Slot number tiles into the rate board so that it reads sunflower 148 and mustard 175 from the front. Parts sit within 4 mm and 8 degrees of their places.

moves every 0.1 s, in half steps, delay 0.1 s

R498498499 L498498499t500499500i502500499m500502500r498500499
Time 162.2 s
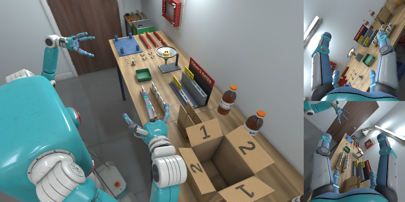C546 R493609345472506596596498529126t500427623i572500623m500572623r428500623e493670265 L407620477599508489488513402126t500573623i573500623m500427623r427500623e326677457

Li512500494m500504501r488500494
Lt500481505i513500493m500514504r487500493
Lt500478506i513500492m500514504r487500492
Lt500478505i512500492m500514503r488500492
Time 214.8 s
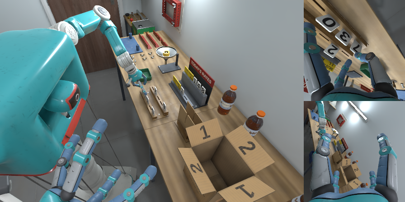C546 R481565285539506592592498461126t500427623i572500623m500572623r428500623e429625224 L480673451534593512413536468014t500510623i596500608m500482623r404500608e425589497

hold
L498498499
hold
hold
L501516498
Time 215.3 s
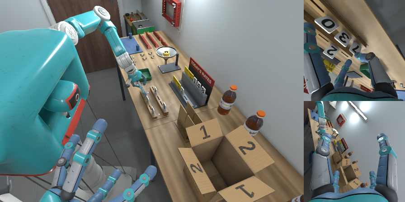C546 R481565285539506592592498461126t500427623i572500623m500572623r428500623e429625224 L480674451534593512413536468014t500510623i596500608m500482623r404500608e425589497

L503534500
L502536501
L500528500501500498500
L498516499
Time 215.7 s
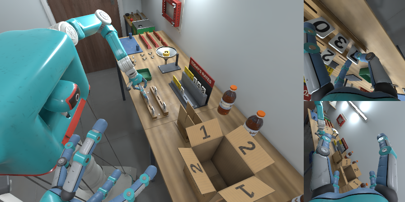C546 R481565285539506592592498461126t500427623i572500623m500572623r428500623e429625224 L480680451534593512413536468014t500510623i596500608m500482623r404500608e426594496

hold
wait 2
Lt500491496m500506500
hold
Lt500493497m500506500
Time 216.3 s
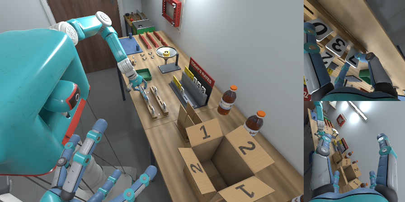C546 R481565285539506592592498461126t500427623i572500623m500572623r428500623e429625224 L480682451535593513413537468011t500508622i596500608m500483624r404500608e426596496

Lm500508498
Lt500498500m500508498
Lt500497499m500508498
Lt500497499m500509497
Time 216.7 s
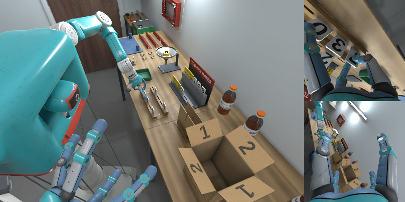C546 R481565285539506592592498461126t500427623i572500623m500572623r428500623e429625224 L480682451535593513413537468000t500502620i596500608m500488624r404500608e426596496

hold
hold
L498468499
L500436500
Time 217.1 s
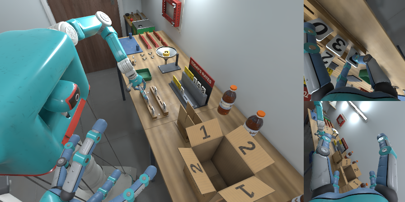C546 R481565285539506592592498461126t500427623i572500623m500572623r428500623e429625224 L480682451535593513413537468000t500502621i596500608m500489625r404500608e426596496

L503412500
L508406496
L537426490
L571454484
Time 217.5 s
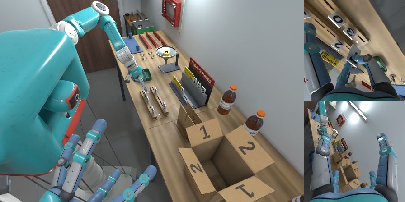C546 R481564285539506592592498461126t500427623i572500623m500572623r428500623e429625224 L482663450535593513413537468000t500502621i596500608m500489625r404500608e425584498

L591478480500498500500
L595496478
L595504478
L595502478
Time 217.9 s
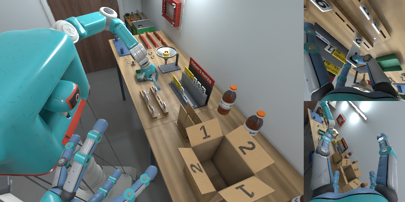C546 R481565285539506592592498461126t500427623i572500623m500572623r428500623e429625224 L502660446535593513413537468000t500502621i596500608m500489625r404500608e437589493

L595500478
L595500478
L593506480
L592514478500500497500
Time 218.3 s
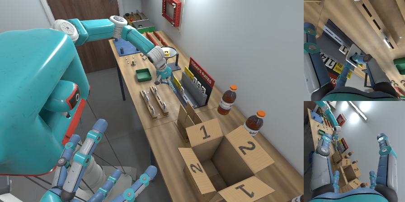C546 R481565285539506592592498461126t500427623i572500623m500572623r428500623e429625224 L523661441534593513413537468000t500502621i596500608m500489625r404500608e451596484

L588526477
L579538481
L559542487
L538538493
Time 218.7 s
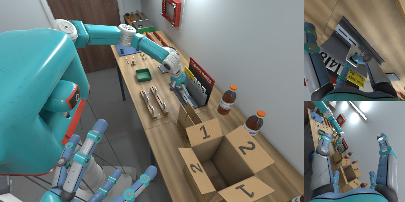C546 R481565285539506592592498461126t500427623i572500623m500572623r428500623e429625224 L542668436535593513413537468000t500502621i596500608m500489625r404500608e463602471

L520528498
L507516501
L502508501
hold
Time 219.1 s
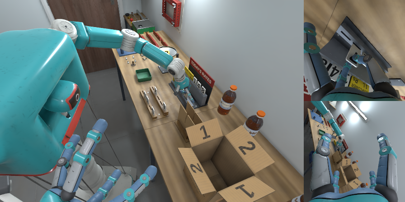C546 R481565285539506592592498461126t500427623i572500623m500572623r428500623e429625224 L546674435535593513413538468000t500502621i596500608m500489625r404500608e467606464

hold
hold
L502498501500500503500
L504500501499498507500
L506500500499498507500
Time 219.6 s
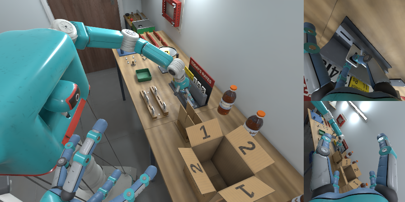C546 R481565285539506592592498461126t500427623i572500623m500572623r428500623e429625224 L546675436535593513413537468000t500502621i596500608m500489625r404500608e467606464

L504498501500500506500
hold
hold
hold
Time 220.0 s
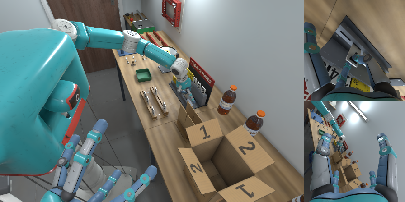C546 R481565285539506592592498461126t500427623i572500623m500572623r428500623e429625224 L547675436531594513412533467000t500502621i596500608m500489625r404500608e469606461

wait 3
L497500500499500502500
L497502500
L498506499
L498508499
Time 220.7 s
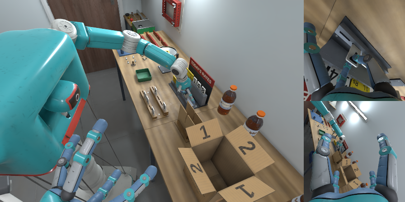C546 R481565285539506592592498461126t500427623i572500623m500572623r428500623e429625224 L547676436530595513411533467000t500502621i596500608m500489625r404500608e469606461

L498508499
L497508500
L497508500
L499506502
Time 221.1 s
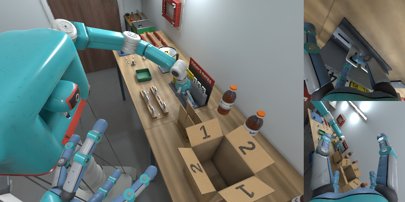C546 R481565285539506592592498461126t500427623i572500623m500572623r428500623e429625224 L547678436530595513411532467000t500502621i596500608m500489625r404500608e469607460

L499506502
L500504500
L498500499
hold
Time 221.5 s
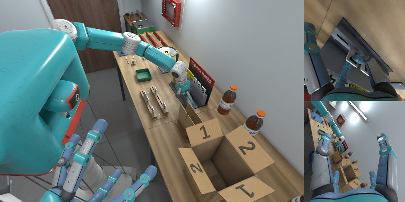C546 R481565285539506592592498461126t500427623i572500623m500572623r428500623e429625224 L547680436530595513411533467000t500502621i596500608m500489625r404500608e469608460

hold
hold
Lt500510503m500494500
Lt500512502
Lm500494500
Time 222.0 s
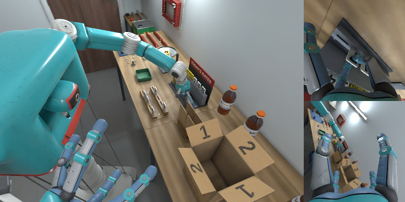C546 R481565285539506592592498461126t500427623i572500623m500572623r428500623e429625224 L547680436530595513411533467002t500504622i596500608m500489624r404500608e469608460

Lt500504501m500495500
Lt500498500
Lm500498499
Lt500497500
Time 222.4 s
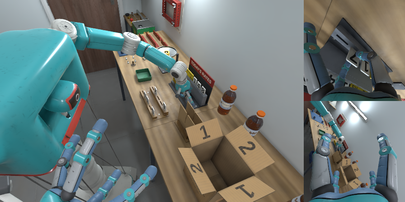C546 R481565285539506592592498461126t500427623i572500623m500572623r428500623e429625224 L547680436530595513411532467017t500513624i596500608m500483624r404500608e469608460

hold
Lt500499500
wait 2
L497466500
L491438498
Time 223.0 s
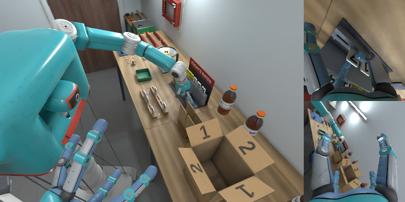C546 R481565285539506592592498461126t500427623i572500623m500572623r428500623e429625224 L547680436530595513411532467015t500510623i596500608m500482623r404500608e469608460

L465440489
L434460476498500499500e468492547
L415478470497500497500
L408490466495500496500
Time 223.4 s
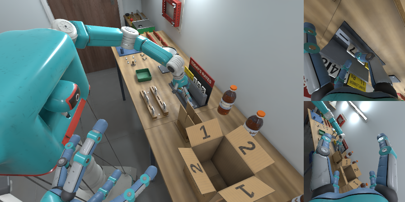C546 R481565285539506592592498461126t500427623i572500623m500572623r428500623e429625224 L542670434530594513411533467015t500510623i596500608m500482623r404500608e465603467

L408498464494500495500
L409500459494500495500
L415504452494500495500
L420506445494500495500
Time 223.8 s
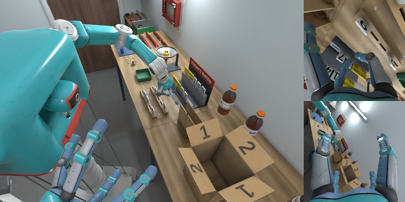C546 R481565285539506592592498461126t500427623i572500623m500572623r428500623e429625224 L522668426534594509413535466015t500510623i596500608m500482623r404500608e457605476

L426510439493500496500
L431512436494500498500
L443512446497500497500i503500498
L457514461
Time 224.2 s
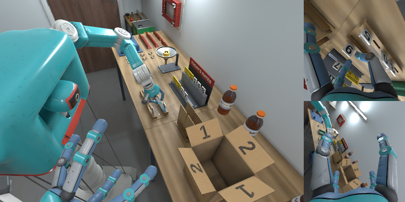C546 R481565285539506592592498461126t500427623i572500623m500572623r428500623e429625224 L503670412537593504414536464015t500510623i596500608m500482623r404500608e454610475

L473512480
L484508491
L490504497
L496502499
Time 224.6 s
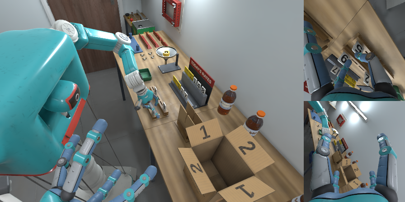C546 R481565285539506592592498461126t500427623i572500623m500572623r428500623e429625224 L497673407538592504414537464015t500510623i599500606m500482623r404500608e454615473

L498500499r497500498
hold
hold
L502516504500502500500
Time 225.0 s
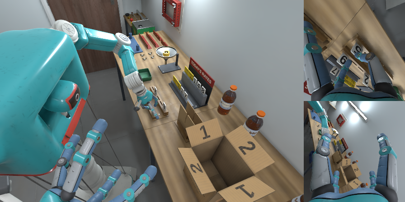C546 R481565285539506592592498461126t500427623i572500623m500572623r428500623e429625224 L496674406538592504414537464015t500510623i599500606m500482623r401500606e453615473

L503532505
L502536504500502500500
L500528503
L499514502
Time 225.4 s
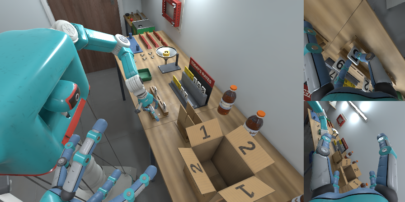C546 R481565285539506592592498461126t500427623i572500623m500572623r428500623e429625224 L497680407538592503414537465015t500510623i599500606m500482623r401500606e452617472

L498504499
L498498499
hold
hold
hold
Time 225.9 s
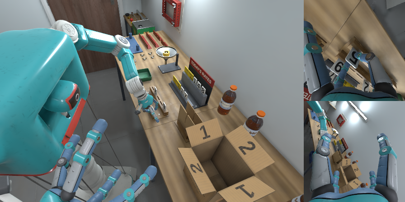C546 R481565285539506592592498461126t500427623i572500623m500572623r428500623e429625224 L497682407538592503414537465015t500510623i599500606m500482623r401500606e452618472

Lt500491496m500506500
hold
Lt500493497m500506500
Lm500507499
Lt500498499m500507499
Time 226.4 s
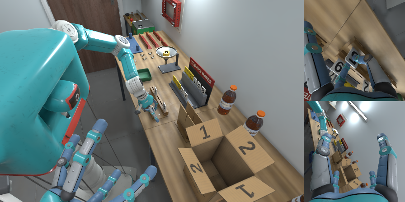C546 R481565285539506592592498461126t500427623i572500623m500572623r428500623e429625224 L497682407538592503414537465002t500502620i599500606m500487624r401500606e452618472

Lt500497499m500507499
Lm500509498
Lt500496499m500509497
hold
Lt500496498
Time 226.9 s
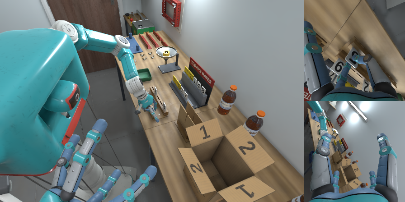C546 R481565285539506592592498461126t500427623i572500623m500572623r428500623e429625224 L497682407538592503414537465000t500502621i599500606m500489625r401500606e452618472

hold
hold
L500466500e502494504
L500432500
L502408501
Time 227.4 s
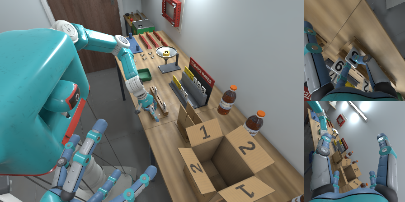C546 R481565285539506592592498461126t500427623i572500623m500572623r428500623e429625224 L497679407538592503414537465000t500502621i599500606m500489625r401500606e452618473

L509404508
L534428531
L560460556
L575486566
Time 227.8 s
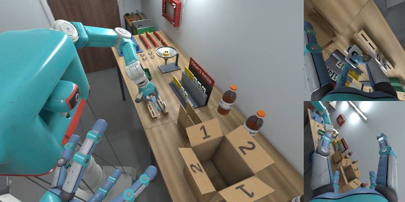C546 R481565285539506592592498461126t500427623i572500623m500572623r428500623e429625224 L500661410538592503414537465000t500502621i599500606m500489625r401500606e455607476

L581498566
L587502558500500497500
L589502549
L594506535501498498500
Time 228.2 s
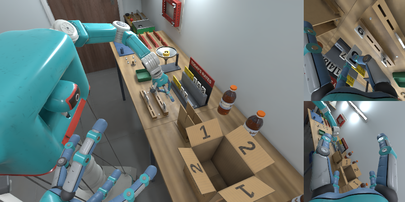C546 R481565285539506592592498461126t500427623i572500623m500572623r428500623e429625224 L518660424538592503414537465000t500502621i599500606m500489625r401500606e455601480

L597512519
L592528497
L584540482
L563542478
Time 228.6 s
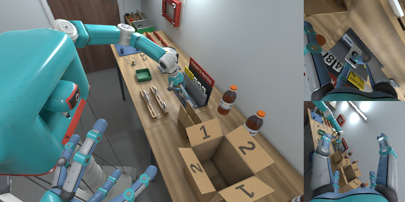C546 R481565285539506592592498461126t500427623i572500623m500572623r428500623e429625224 L539664428538592504414537464000t500502621i599500606m500489625r401500606e463603471

L541538482
L521528491
L507516498
L502508501
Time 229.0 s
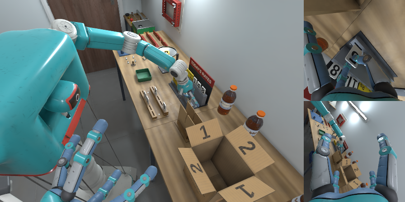C546 R481565285539506592592498461126t500427623i572500623m500572623r428500623e429625224 L550672424538592504414537464000t500502621i599500606m500489625r401500606e469607459

hold
L497500500
hold
hold
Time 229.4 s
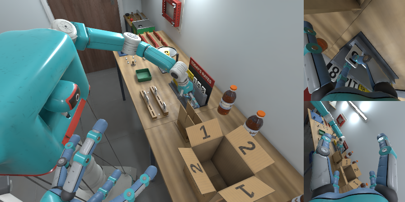C546 R481565285539506592592498461126t500427623i572500623m500572623r428500623e429625224 L551674424539592504414538464000t500502621i599500606m500489625r401500606e469608459

hold
L500498500501500498500
L502500501503500497500
L502502501
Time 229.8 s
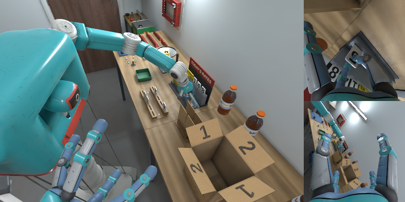C546 R481565285539506592592498461126t500427623i572500623m500572623r428500623e429625224 L551674424539592505415538465000t500502621i599500606m500489625r401500606e469608459

L500502503501500498500
hold
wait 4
L500498500
L500500500
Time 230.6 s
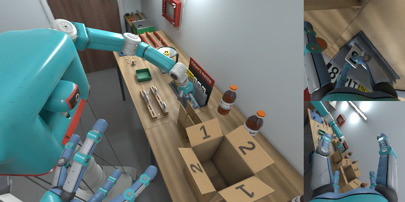C546 R481565285539506592592498461126t500427623i572500623m500572623r428500623e429625224 L551675425540591505415540465000t500502621i599500606m500489625r401500606e469608458

L498502499
L498504499
L497508500
L497508500
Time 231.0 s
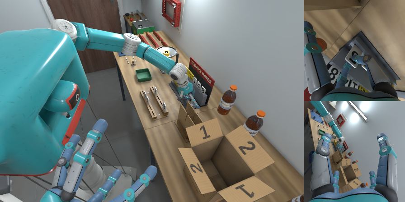C546 R481565285539506592592498461126t500427623i572500623m500572623r428500623e429625224 L551676425540591506415540465000t500502621i599500606m500489625r401500606e470609458

L498508499
L500508500
L500508500
L498506499
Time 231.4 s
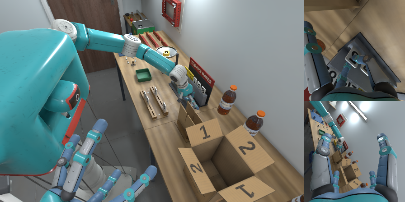C546 R481565285539506592592498461126t500427623i572500623m500572623r428500623e429625224 L551679425540591506415540465000t500502621i599500606m500489625r401500606e469610457

L497504500
hold
hold
hold
